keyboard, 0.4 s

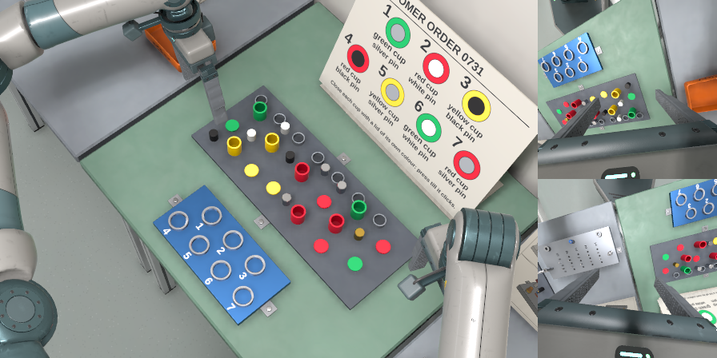R 258 1051 320, 0 100 0, -30 0 96, 128. L -110 1139 752, 15 97 -17, -47 22 86, 128. Camera 1267, 1 89 45, 100 -1 0

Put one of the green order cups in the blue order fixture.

L> d30 f19 w6 i1 e3 j1
